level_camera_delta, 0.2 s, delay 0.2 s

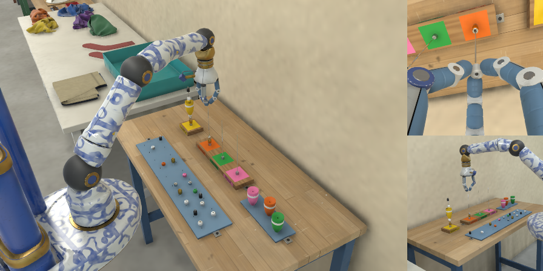R -23 744 1318, 0 100 0, 27 0 96, 10, tips 0 -12 146, 13 7 146, -10 5 146. Base. Camera 979, -3 57 82, 100 5 0

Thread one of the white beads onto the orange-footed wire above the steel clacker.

R502525500500500500490t500509496i486492491m512495493 B500500500
